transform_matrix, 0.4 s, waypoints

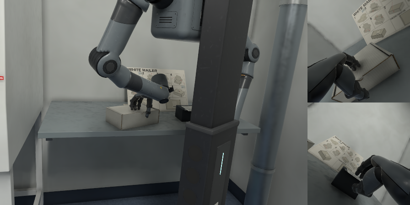R 169 -345 880, 66 -41 -62, 52 -34 78, 25, tips 17 26 124, 25 67 125, 6 68 125, -14 68 121. L 332 -74 886, 18 -3 -98, -97 14 -19, 70, tips 17 -3 124, 28 -90 125, 6 -90 125, -16 -90 121. Base. Camera -541 841 1224, 64 -73 -22, -74 -67 8
right matrix: 0.533 0.523 0.665 0.169 0.846 -0.339 -0.412 -0.345 0.010 0.782 -0.623 0.880; gripper: 0.025; thumb: 0.017 0.026 0.124; index: 0.025 0.067 0.125; middle: 0.006 0.068 0.125; ring: -0.014 0.068 0.121
left matrix: -0.146 -0.972 0.183 0.332 -0.989 0.142 -0.033 -0.074 0.006 -0.186 -0.983 0.886; gripper: 0.070; thumb: 0.017 -0.003 0.124; index: 0.028 -0.090 0.125; middle: 0.006 -0.090 0.125; ring: -0.016 -0.090 0.121
base: 0.000 0.000 0.000

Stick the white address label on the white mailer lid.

right matrix: 0.533 0.524 0.665 0.176 0.846 -0.337 -0.413 -0.349 0.008 0.782 -0.623 0.880; index: 0.025 0.068 0.125
left matrix: -0.144 -0.975 0.169 0.332 -0.990 0.141 -0.031 -0.073 0.007 -0.171 -0.985 0.881; gripper: 0.067; middle: 0.006 -0.084 0.125; ring: -0.017 -0.090 0.121
